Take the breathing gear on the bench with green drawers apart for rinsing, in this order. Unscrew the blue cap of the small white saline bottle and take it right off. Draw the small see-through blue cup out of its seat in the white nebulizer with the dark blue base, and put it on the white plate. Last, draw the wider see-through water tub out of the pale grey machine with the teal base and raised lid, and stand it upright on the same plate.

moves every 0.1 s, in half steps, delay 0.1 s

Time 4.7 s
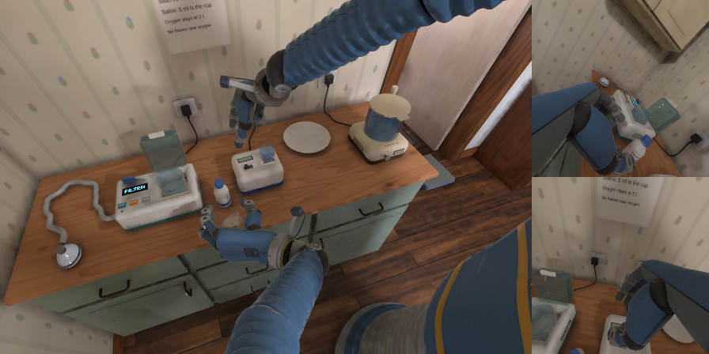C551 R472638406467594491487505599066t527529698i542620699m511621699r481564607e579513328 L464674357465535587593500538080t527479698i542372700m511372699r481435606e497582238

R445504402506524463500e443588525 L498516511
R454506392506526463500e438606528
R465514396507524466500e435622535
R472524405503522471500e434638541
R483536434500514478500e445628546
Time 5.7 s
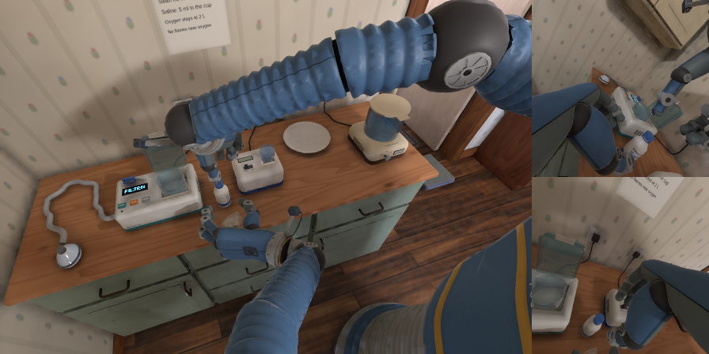C551 R461648380501600501512499599066t527529698i542620699m511621699r481565607e563543334 L463677360465536587593500538080t527479698i542372700m511372699r481435606e498585240

L502496500
hold
hold
hold
R508496501 L504496501
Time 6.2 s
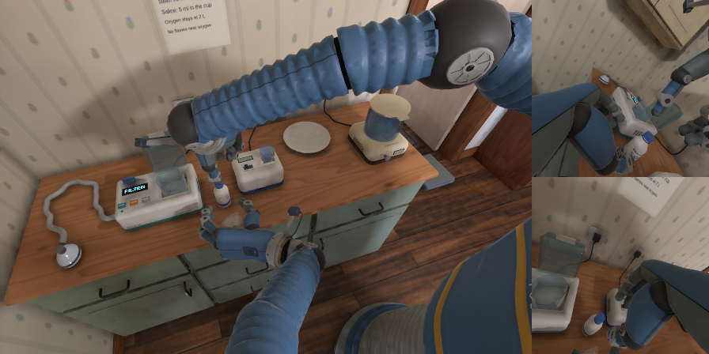C551 R461648379500600500512500599066t527529698i542620699m511621699r481564607e563542335 L462677359465536587593500538080t527479698i542372700m511372699r481435606e498585240

R508494501 L507494503
R508494501
hold
hold
hold
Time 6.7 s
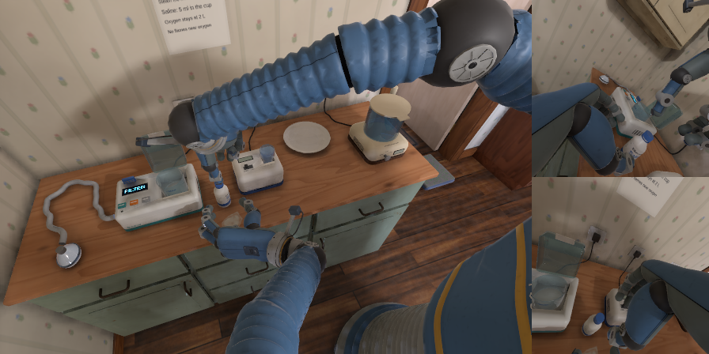C551 R461648379500600500512500599066t527529698i542620699m511621699r481565607e563541335 L463677360465536587593500538080t527479698i542372700m511372699r481435606e498585240

R494516503t500504500i500497500m500497500e482554523 L493506519t500495500i500504500m500504500
R485534505500502500500t500512500i500489500m500489500e473586535 L484516539i500505500m500505500
R473554506m500489500e467620544 L477526558t500495500i500505500m500505500
R469566511498504500500t500503500i500499500m500499500r500500499e468640538 L474530565t499500500i500501500m500500501
R477568510t500510498i500497499m500497499r500501496e470636525 L476526563t500495500i500502500m500502500r500500499
R487564506t500500499i500499500m500499500r501500500 L479522558498498502500t500498500i500502500r501500500
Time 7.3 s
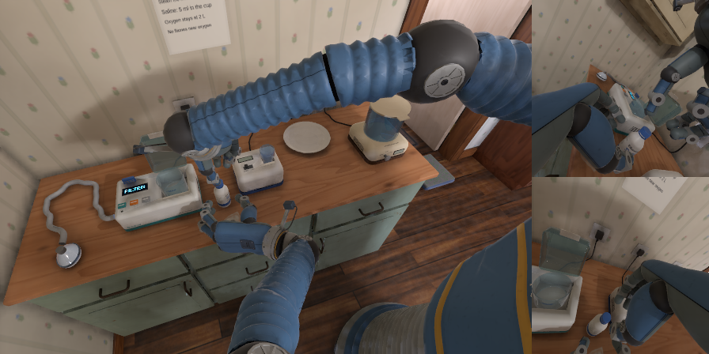C551 R457655380501600500513500599046t527540698i542611699m511611699r481565607e560553339 L459681367465535587593500537071t527474698i542377700m511377700r481435606e500589245

R496556503t500508498i500494499m500493499r500500498 L484518551t500496499m500503499r500500499
R502546500t501512497i499492499m500492498r500500495 L487514545t500491499i500506500m500506499r500500496
R506530499t500498501i500501500m500501500r500500501 L491508530t499500500i500501500m500501500r500500501
Rt500502500i500499500m500499500r500500501 Lt500502500m500499500
Rt499491503i501504502m500504502r500500505 Li500497500r500500503
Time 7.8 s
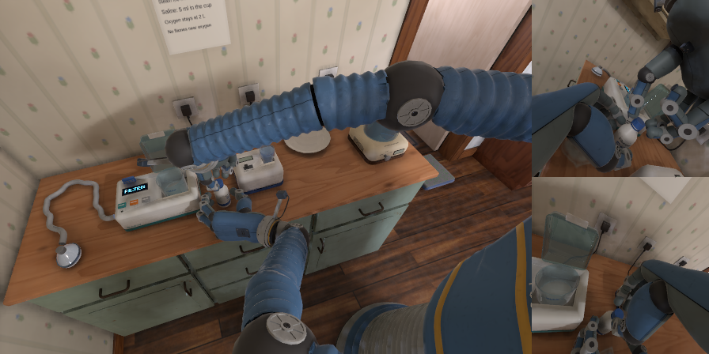C551 R454667381501600499514501599029t527550695i541605698m511605698r482565602e557566341 L455685378464535587593501538058t527466697i542382700m511382699r482435604e504595253

L504498499t500502500
Ri500502501
hold
Rt500499500
hold
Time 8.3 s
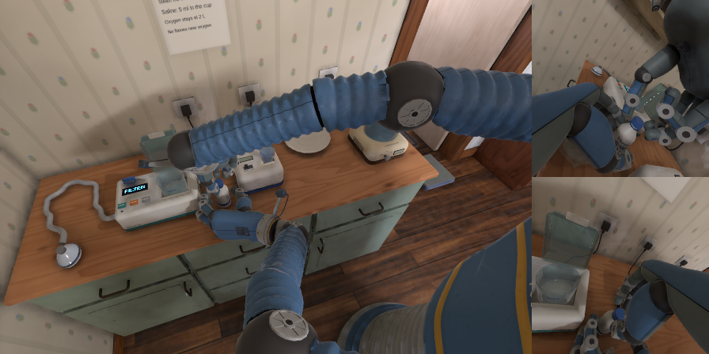C551 R454667381500600500514500599042t526542698i542609700m511609699r482565606e557565341 L455686378464536586592501538066t526471698i542379700m511379699r482435607e505595254

hold
L502496498
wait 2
Rt500509500i500491500m500492500 Lt500492500i500508500m500508500
Rt500512500i500487500m500488500 Lt500488500i500512500m500511500
Rt500512500i500487500m500488500 Lt500489500i500512500m500511500
Rt500503500i500498500m500498500 Lt500496500i500505500m500509500
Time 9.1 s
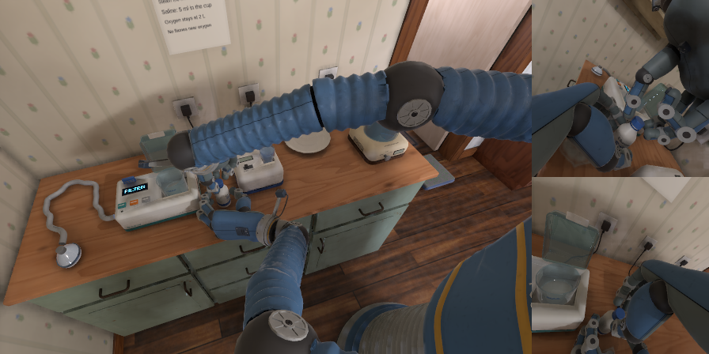C551 R454667381500600500514500599029t526548698i542602700m511603700r482565606e557566341 L455686378464536586592501538053t526465698i542386700m511386699r482435607e505595254

Rt501506498i499497499m500498499r500500498 Lt500506500i500505500m500504500
Rt502515495i499492497m500495497r500500495 Lt500501500i500501500m500499500
Rt502524492i498487495m499490495 Lt501490498i499505499m500502499r500500497
Rt502521493i498486495r500500495 Lt502479496i499508497m500507497r500500495
Rt502521493i498485495m500491497r500500495 Lt502474494i498512497m499511496
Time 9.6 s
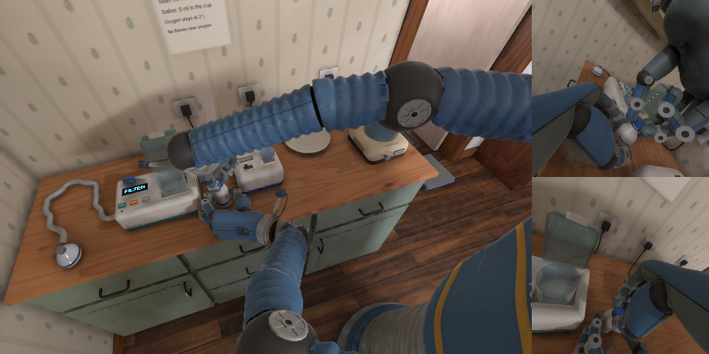C551 R454668381500600500514500599016t526555697i542598700m511596698r482565602e557566341 L454686378464536586592501538044t526463698i542393700m511392699r482435606e505595254

Rt502518495i498486496m500493498 Li499512497r500500495
Rt502513496i498489497m500496499r500501496 Li499513497m499511497r500500495
Rr500501496
Rt502516495i498488496m500495498r500501496 Lr500499496
Rt502514496i498489496m500496498r500501496 Lt502477495i498512497m500510497r500499496
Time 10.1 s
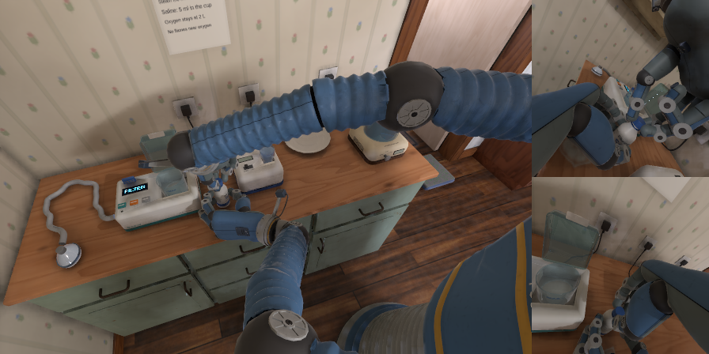C551 R454668381500600500514500599016t526555697i542598700m511595698r482566596e557566341 L454686378464536586592501538041t526460697i542393699m511393699r482435598e505595254

Rr500501496
Ri498489497r500502497 Lt502479495i498511497m500509497r500499496
R508496501500498500500 Lt502480496
R506496501500484500500r499502499 Lr500498497
R507496503500470500500e510466525 Lt502481496i499510498m499508497
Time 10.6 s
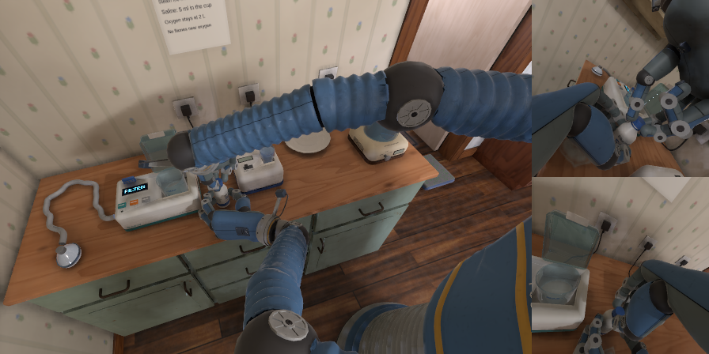C551 R454668381500600500514500599016t526555697i542597700m511595698r482568590e557566341 L455686378464536586592501538041t526460698i541393699m511393699r482434592e505595254

R506494501500450502500e516428538 Lr499498498
R506494501500436502500t502517495i497487496m500495498 Lt502481496
R506494501500422502500t501520494i497486495m500494498 Lt501482496
R506494501500404500500t499522493i497485495e539414563 Lm500507498
R506494501498388500500i498484495 Li499509498
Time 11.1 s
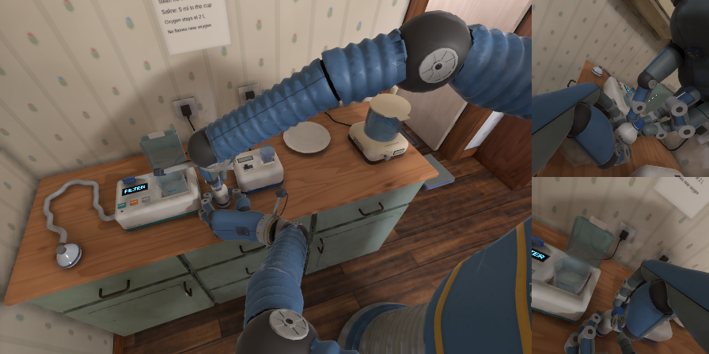C551 R454668382500600500480500598015t530555697i542598700m511593697r481569590e562548346 L454686378464536586592501539041t527461698i541393700m511394698r481431590e505595254

R508494499498382500500t495521493
R506494499498388500500
R506494497498396502500t493520493i497482494m500499499
R504496499496410503500 L502496500
R504496499496424503500 L500496500500502500500
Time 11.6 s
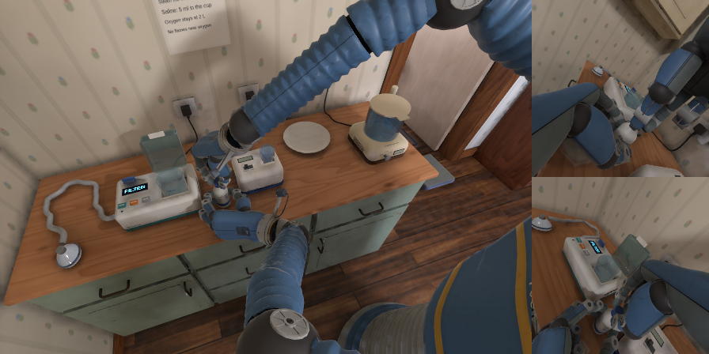C551 R455668382501600501418500557014t528556697i543598700m511593698r481569590e572533362 L455686378463536586592501539041t527460698i541393700m511394699r481431590e505596254

R504496501496434501500i497485495m500493498 Lt500483496m500506498
R502496502496440501500
R502494502496440501500 L502496498
R502494502496442503500
R502494502496442503500t503520494m500493497
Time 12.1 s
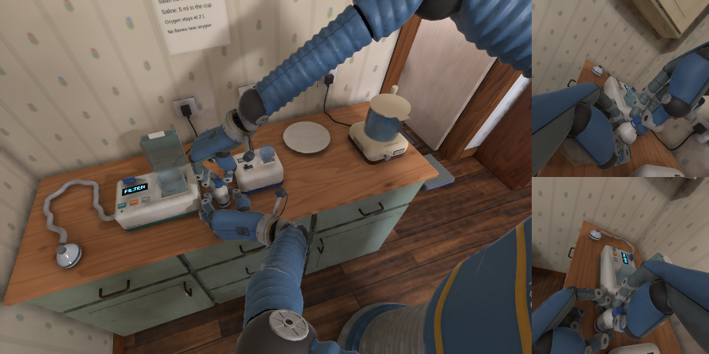C551 R455668382501600501401501511014t525556697i543597700m510595698r481569590e581542390 L455686378464536586592500538041t527460698i541393700m511393699r481431590e505595254

R502494502496442503500
R502494502496442501500
R502496502496440501500
R502496502496438501500
R502496502496434501500
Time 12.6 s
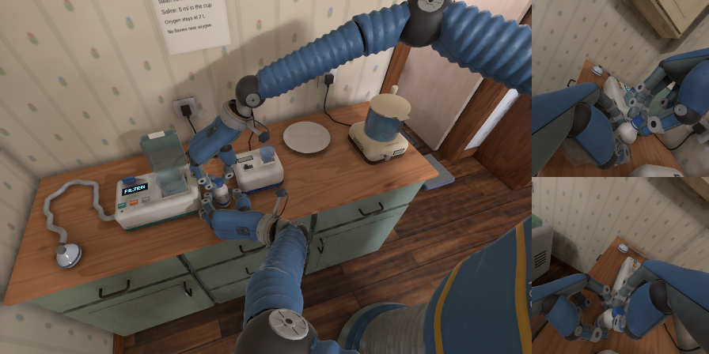C551 R455667382501600502405501469015t525555697i543597700m510594698r481569590e587563406 L455686378464536586592500538041t527460698i541393700m511393699r481431590e505595254

R502496500496434501500
R502496498496440501500
R503496495498448500500
R505496495500456498500t502519494m500495498
R507496493502470498500 L502498498
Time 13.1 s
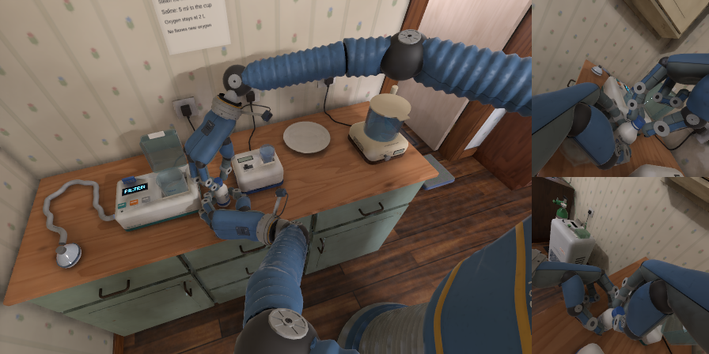C551 R454667383499600499427499431015t525555697i543597700m510594698r481569590e581581401 L455686378464536586592500538041t527460698i542393700m511393699r481431590e505595254

R507496493502484498500
hold
hold
R509494494t502514496i497488496m501497499
Rt502512496i497489496m501498499
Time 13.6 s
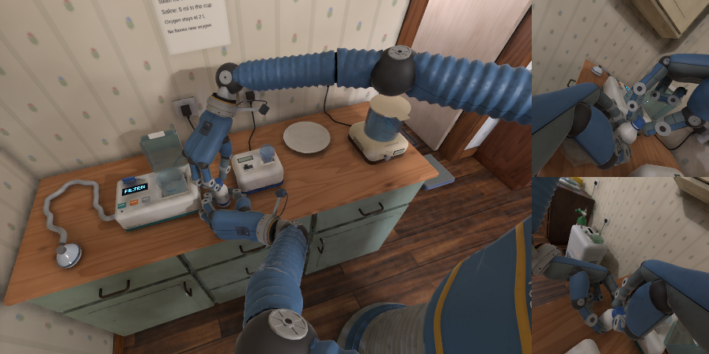C551 R454667383500600499437499422015t525555697i543597700m510594698r481569590e575584393 L455686378464536586592500538041t527460698i542393700m511393699r481431590e505595254

hold
Rt502514495
Rt501508498i499494498m500499500
Rt500501500i500499500m500500501
Rt500499500i500501500m500501500
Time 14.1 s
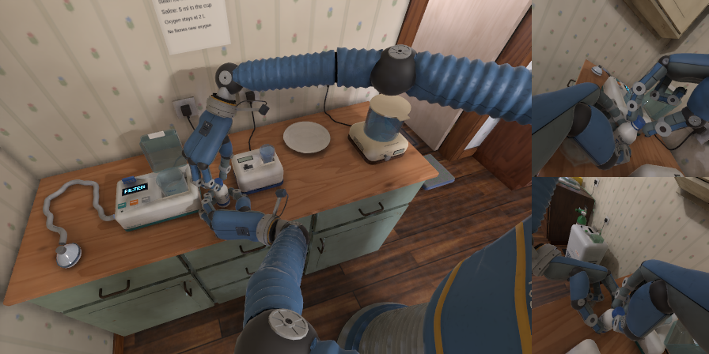C551 R454667383500600500437500422016t526554697i542597699m511594698r481569590e575584393 L455686378464536586592501538041t526460698i542393700m511393699r481431590e505595254

R507494495t500498500i500503500m500503500
Rt500497500i500504500m500504500
Rt500495500i499505500m500507501r500499503
Rt501495500m501508501r501497509
Ri499502500m501504501r501496510
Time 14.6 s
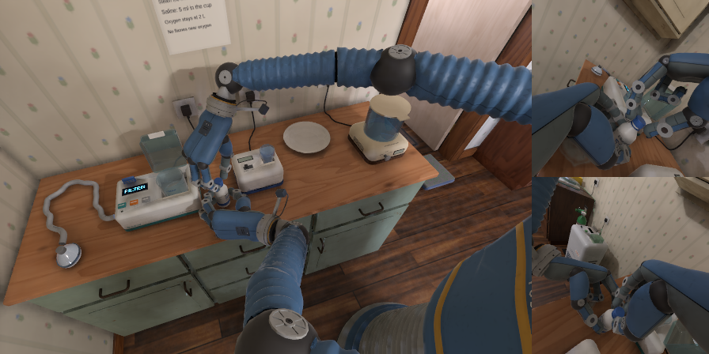C551 R454667383500600500437500422025t525550697i543602700m510599698r481569590e575584393 L455686378464536586592501538041t526460698i542393700m511393699r481431590e505595254

Rr501497511
Rr500499508
R505496495500504500500
R505496493500516500500r500500503
R503494493500530500500e521496529
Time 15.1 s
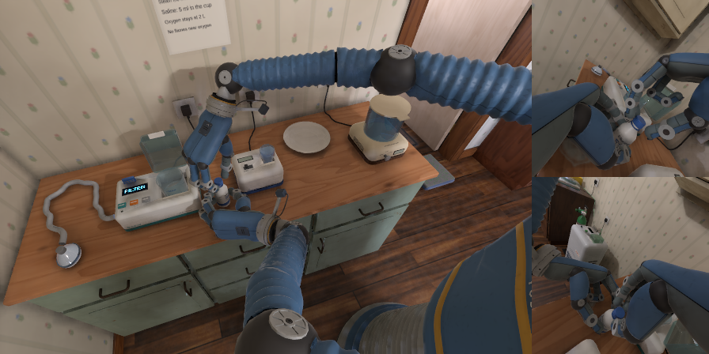C551 R454667383500600500437500422031t526547697i542604700m511603699r482565605e575584393 L455686379464536586592501538041t526460698i542393700m511393699r481431590e505595254

R505494495502542502500
R503492495500550502500
R503494495500558502500
R503494495498564502500e531450531
R503494495498568502500 Lm499508497
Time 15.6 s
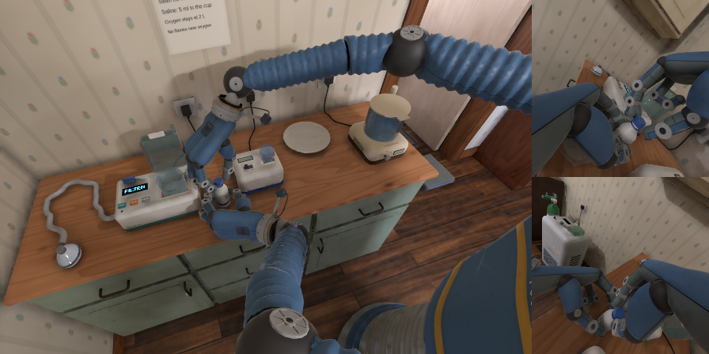C551 R454667382501600500418501443031t526547697i542604700m511603699r482565606e583577404 L455686379464536586592501538041t526460698i542393700m511393699r481431590e505595254

R503494495501566504500
R503494493500562502500
R503494493502558502500e475414449 L501496496
R503494495502558500500
R503494495502558500500
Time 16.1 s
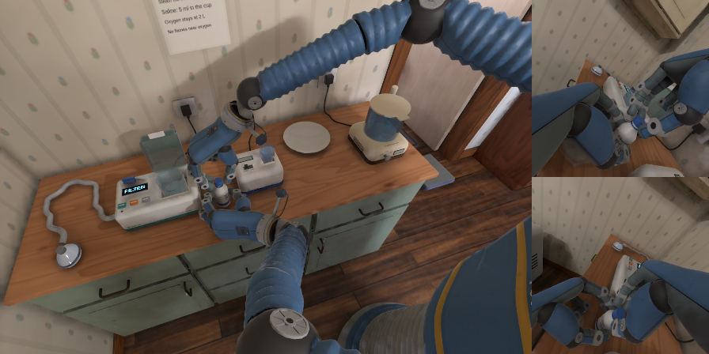C551 R454667382501600499401500486031t526547697i542604700m511603699r482565606e586557404 L455686378464536586592501538041t526460698i542393700m511393699r481431590e505595254

R504494497502558500500
R501494496504558499500
R502494498504560499500e443452374
R502492498506568499500
R502492498506578497500
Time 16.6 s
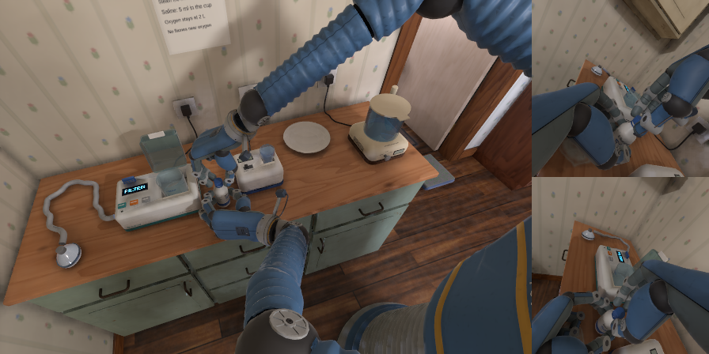C551 R454667382500600497404501527031t526547697i542604700m511603699r482565606e578538383 L455686378464535586593501538041t526460698i541393700m511393699r481431590e505595254

R501494496506590497500e439514364 L502496498
R499494496506604497500
R501496496506616497500e433582387
R501496496506616497500
R503496491504608497500t500500501
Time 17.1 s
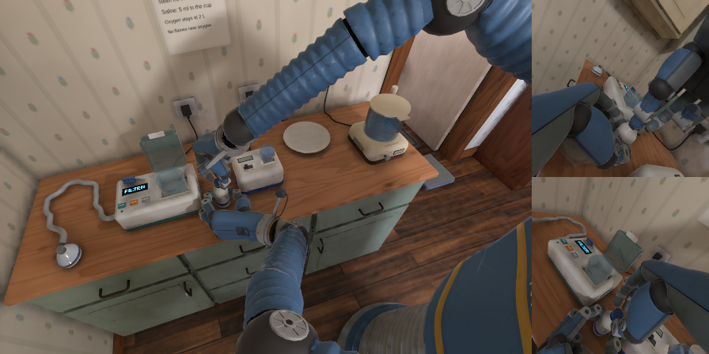C551 R454667383500600498440502580031t526546697i542604700m511603699r482565606e568536357 L455686378464536586592500538041t526460698i541393700m511393699r481431590e505595254

R505498491504592497500
R507500491504576497500
R507500493504556497500t501501500
R507500493
hold
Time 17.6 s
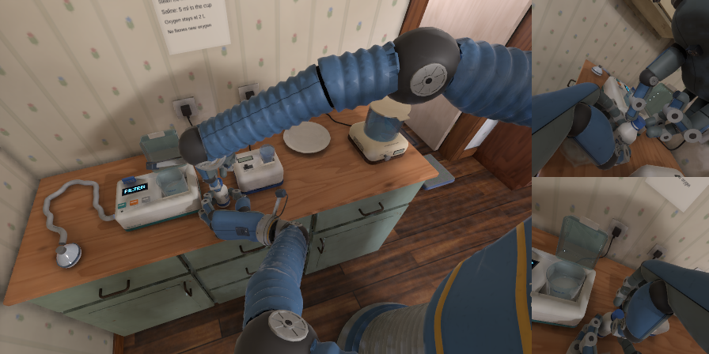C551 R454667382500600499501501600032t526546698i542604700m511603699r482565606e559557344 L455686378464536586592500538041t526460698i541393700m511393699r481431590e505595254

R508498497500502500500
hold
hold
hold
hold
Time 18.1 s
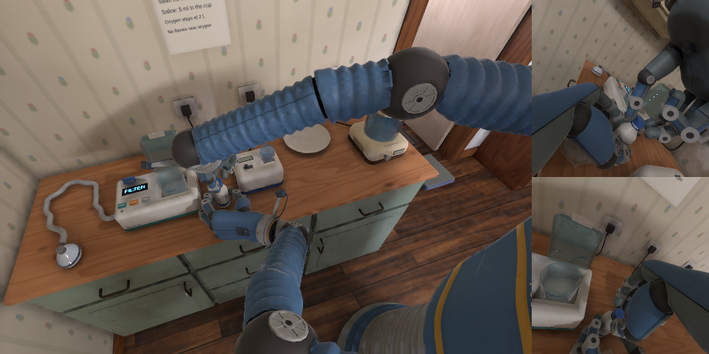C551 R454667382500600500507500600031t527546698i542604700m511603699r482565606e558561343 L455686378464536586592500538041t526460698i541393700m511393699r481431590e505595254

R506494499
hold
hold
Rt500509500i500491500m500492501
Rt500504499i500498499m499500500
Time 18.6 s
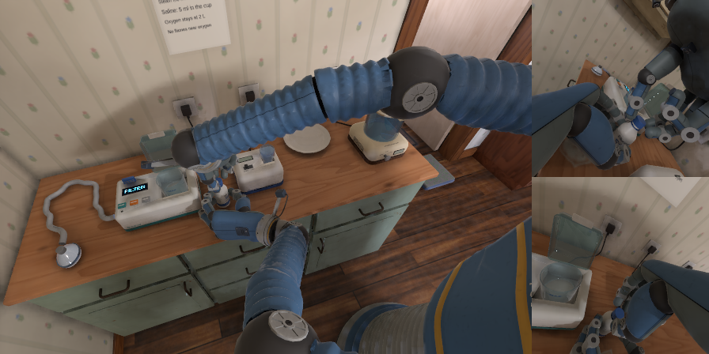C551 R454667382500600500507500600031t527546698i542604700m511603699r482565606e558561343 L455686378464536586592500538041t526460698i541393700m511393699r481431590e505595254

Rt500511497i499494498m499496498r500500497
Rt500500499i500498500m500494500r500500501
Rt500498501i500502501m500496501r500500501
Rm500497501
Rt501507498i500498499m500500498r500500499
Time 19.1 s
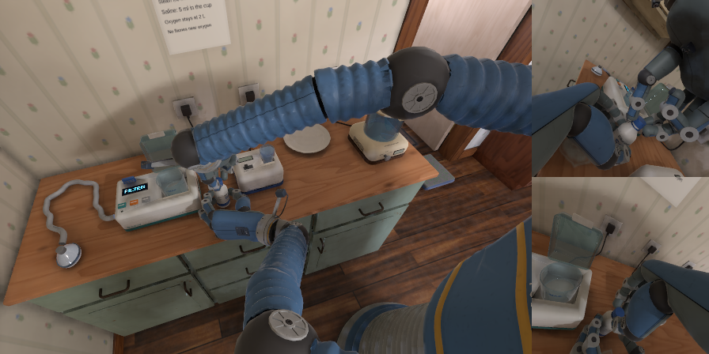C551 R454667382501600500507500600021t527551698i542598700m511595700r482565606e558561343 L455686378464536586592501538041t526460698i541393700m511393699r481431590e505595254

Rt501517495i499492497m500495496r500500495
Rt502525492i498487496m500491495
Rt501519494i498490497r500500495
R504494499500490502500t501513496i499493498m499494498r500500495
R502494502500474502500
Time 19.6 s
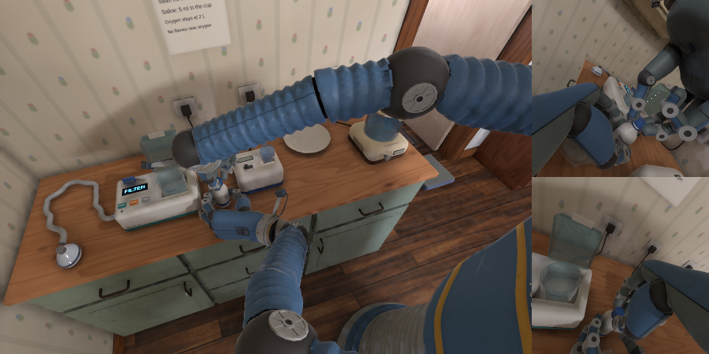C551 R454667382501600500507500600016t527554697i541598699m511595698r482565601e558561343 L455686378464536586592501538041t526460698i541393700m511393699r481431590e505595254

R502494502500452502500r500501496e515446530
R502494502500432500500t502516496i499491498m500493498r500501496
R504494501500414500500t502519494i498490497m500492497r500501496
R504494501500396500500t502521494i498489497r500501496e542416572
R506494499498382500500t502521493r500501496
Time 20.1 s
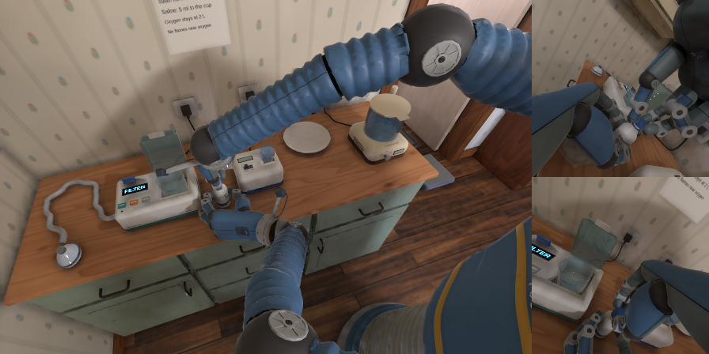C551 R454667382501600500473500596016t527554697i542597699m510594698r482566595e563546347 L454686378464536586592500538041t527460698i541393700m511393699r481431590e505595254

R506494497498384502500t502523493i498488496m500491496r500502497
R506494497496392503500t502522493 L504498499
R505496495496404503500e549520652 Lt499483496i499510497
R504496497496418501500
R504496497496430503500
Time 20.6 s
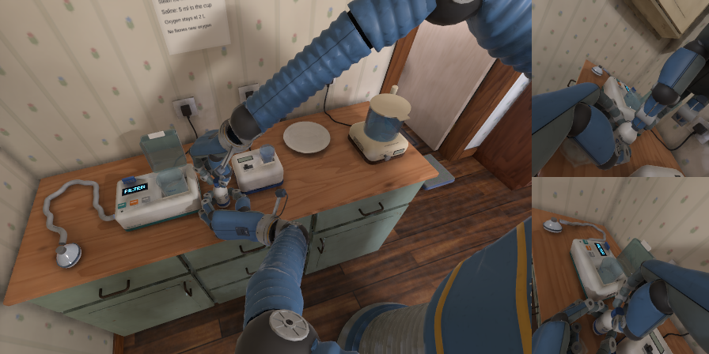C551 R454667382501600501413500550015t527554697i541597699m511594698r482568590e573533366 L455686378464536586592500538041t527460698i541393700m511393699r481431590e505595254

R502494500496438503500e546596655 L502496500t499482496
R502494498496440503500 Lt499481496i499511498
R502494500496440501500 Lm500508497
R502494502494440501500
R502494500494440501500
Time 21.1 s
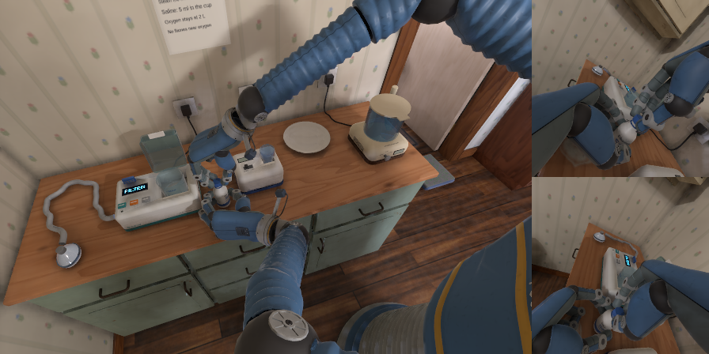C551 R454667381501600502400501505015t527554697i541597699m511593698r482568590e582546394 L455686378464536586592500538041t526460698i542393700m511393699r481431590e505595254

R502494500494442503500
R504494499494440503500 Lt499483496i499511497
R504496497496438503500
R504496497496434501500
R501496496498432500500
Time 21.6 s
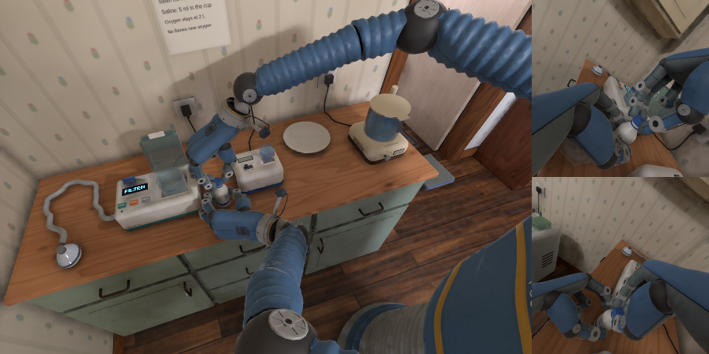C551 R454666382500600501407501462015t527554697i541597699m511593698r482568590e587568407 L455686378464536586592500538041t526460698i542393700m511393699r481431590e504595254

R503496495498436498500
R505496493498444498500
R507494493498454498500 L502498498
R509492490500468498500
R509488490
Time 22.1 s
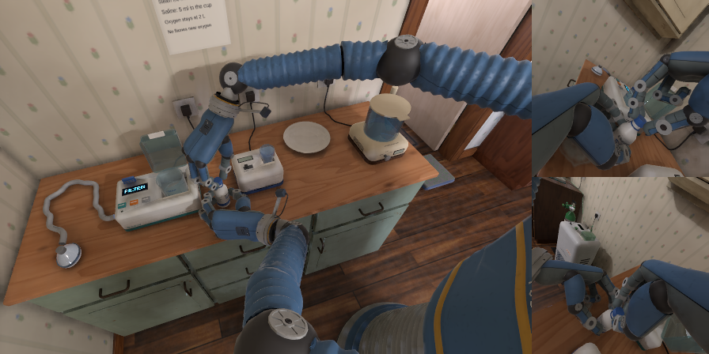C551 R454666383500600499432499427015t527554697i542597699m511593698r482568590e578582398 L455686378464536586592500538041t525460697i542393700m511393699r481431590e505595254

R509482490
R507476493
R507478495t500517495i499490497m500495498r499501499
Rt500515496i499491498m500496499
hold
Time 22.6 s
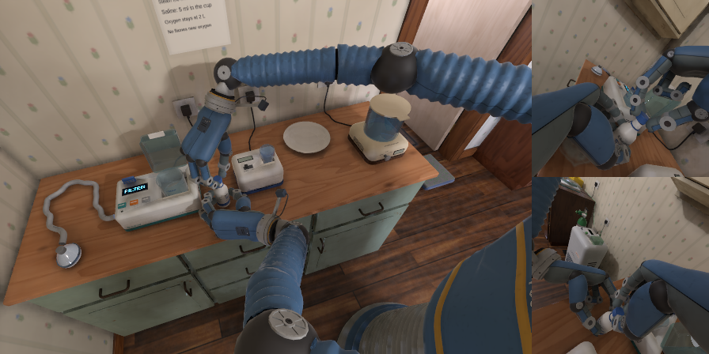C551 R454663382500600499438500422015t527554697i542597699m511593698r482568590e575582393 L455686378464536586592500538041t525460697i542393699m511393699r481431590e505595254

Rm500495498
R507496495
hold
hold
hold
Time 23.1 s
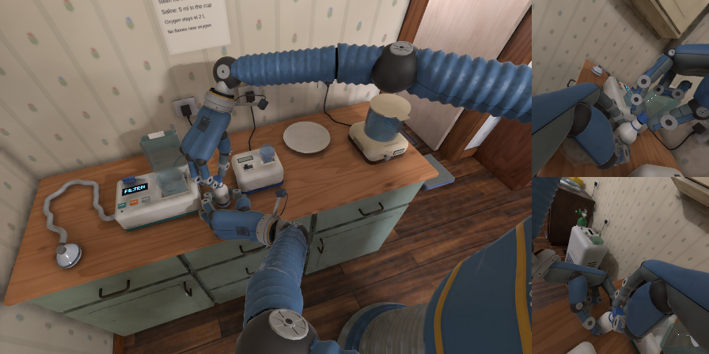C551 R454663382501600500438500422016t526554697i542597700m511594699r481569590e575582393 L455686378464536586592500538041t525460697i542393699m511393699r481431590e505595254

R507496491
hold
hold
hold
Rt502514496i498491497
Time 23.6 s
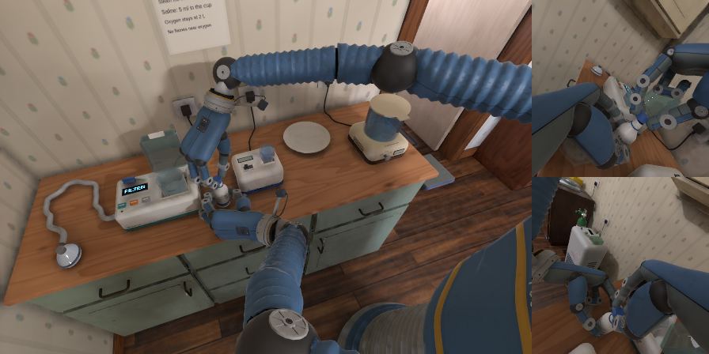C551 R454663382501600500438500422016t526554697i542597700m511594699r481569590e575582393 L455686378464536586592500538041t525460697i542393699m511393699r481431590e505595254

hold
Lt501482496
R507486495 Lt501490498i499505499m500505499
R509468494 Lt500499500i500501500m500501500
R515456495500504502500 Lt500501500i500499500m500499500
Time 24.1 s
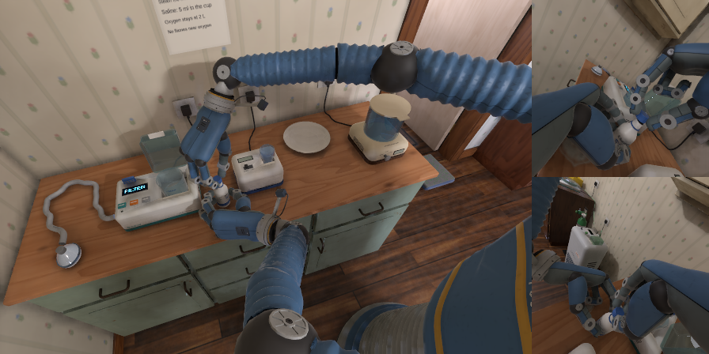C551 R454663382501600500438500422016t526554697i542597700m511594699r481569590e575582393 L455686378464536586592500538041t525460697i542393700m511393699r481431590e505595254

R530460495500508502500e527488538 Lt500503500i500497500m500497500e505510507
R546474495500512502500t502516496i498490497m500494498 Lt500503500i500496500m500496500
R556488493500512500500t503518494i498489496m499493497 Lt500507500i500491500m500492500r500501503
R558492493498512500500t503522493i497487495m499491496 Lt500508500i500489500m500490500r500502508
R567494491498516500500 Lr501502508
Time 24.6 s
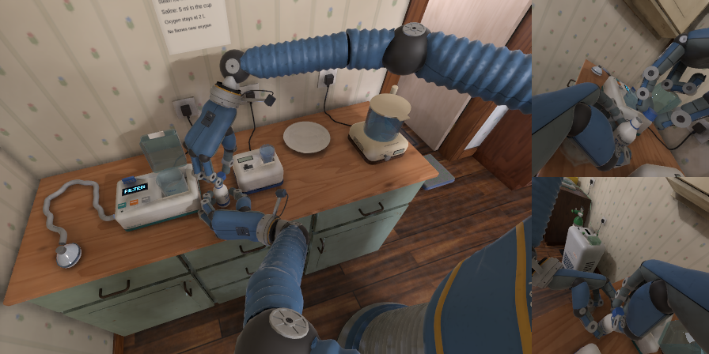C551 R459658381500600501433501425016t526554697i542597700m511594699r481569590e584576405 L455686378464536586592501538051t526465698i542388700m511388699r481431590e505595254

R583502488498520500500 Lt501503500m500495500r501501509
R599506488498522500500m500492497e587476573 Lr500501508
R615510485498526500500e599472573 Lr500502507
R625512484498528500500e600464565 L505492491r500502505
R633514482498530498500 L510484472
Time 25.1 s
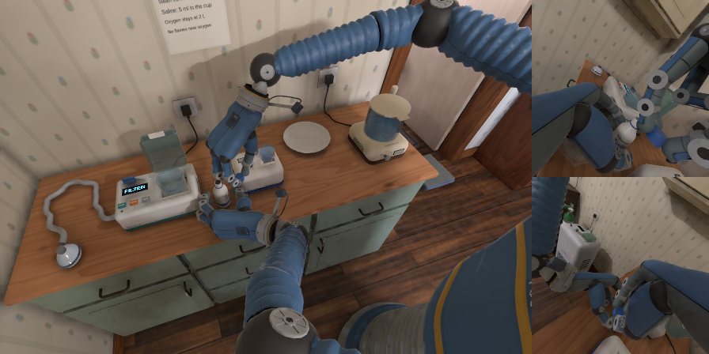C551 R476658380499600501423500436015t526555697i541597699m510594698r481569590e602567421 L455686378464536586592501538066t526471698i542379700m511379699r481435604e505595254

R633518482498530498500 L518472450r500500501
R627530483497530496500 L523454427498502498500
R613546484497528496500e553458516 L517436418492506499500
R585570488497526496500e519478503 L497410430481512497500
R557588491499522494500e489500496 L470390452473518494500
